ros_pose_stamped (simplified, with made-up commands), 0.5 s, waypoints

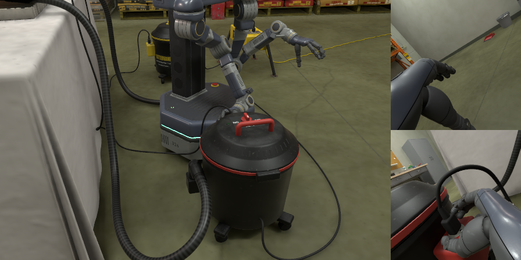R 316 -221 303, 68 -69 -23, -64 -72 27, 43, tips 19 18 124, 23 77 125, 7 76 125, -10 41 60, -22 40 54. L 436 233 498, 54 -13 -83, -82 14 -56, 96, tips 15 12 123, 21 -106 124, 4 -106 125, -13 -107 122, -28 -104 102. Camera 964 -1218 1015, -55 65 -52, 77 64 -1
right_pose: {position: {x: 0.3164, y: -0.2209, z: 0.3032}, orientation: {x: 0.760, y: -0.200, z: 0.532, w: 0.316}}
right_gripper: {position: 0.0433}
right_thumb: {thumb_x: 0.0188, thumb_y: 0.0178, thumb_z: 0.1241}
right_index: {index_x: 0.0231, index_y: 0.0767, index_z: 0.1252}
right_middle: {middle_x: 0.0067, middle_y: 0.0756, middle_z: 0.1246}
right_ring: {ring_x: -0.0101, ring_y: 0.0413, ring_z: 0.0603}
right_little: {little_x: -0.0220, little_y: 0.0402, little_z: 0.0543}
left_pose: {position: {x: 0.4362, y: 0.2331, z: 0.4983}, orientation: {x: -0.614, y: 0.733, z: -0.234, w: 0.173}}
left_gripper: {position: 0.0960}
left_thumb: {thumb_x: 0.0150, thumb_y: 0.0120, thumb_z: 0.1231}
left_index: {index_x: 0.0211, index_y: -0.1057, index_z: 0.1242}
left_middle: {middle_x: 0.0040, middle_y: -0.1062, middle_z: 0.1253}
left_ring: {ring_x: -0.0126, ring_y: -0.1069, ring_z: 0.1215}
left_little: {little_x: -0.0282, little_y: -0.1044, little_z: 0.1022}

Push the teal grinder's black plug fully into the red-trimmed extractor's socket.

right_pose: {position: {x: 0.2922, y: -0.1935, z: 0.3201}, orientation: {x: 0.756, y: -0.208, z: 0.532, w: 0.320}}
right_gripper: {position: 0.0737}
right_thumb: {thumb_x: 0.0138, thumb_y: -0.0025, thumb_z: 0.1242}
right_index: {index_x: 0.0238, index_y: 0.0935, index_z: 0.1253}
right_middle: {middle_x: 0.0067, middle_y: 0.0933, middle_z: 0.1249}
right_ring: {ring_x: -0.0100, ring_y: 0.0406, ring_z: 0.0652}
right_little: {little_x: -0.0207, little_y: 0.0388, little_z: 0.0593}
left_pose: {position: {x: 0.4361, y: 0.2330, z: 0.4983}, orientation: {x: -0.614, y: 0.733, z: -0.234, w: 0.174}}
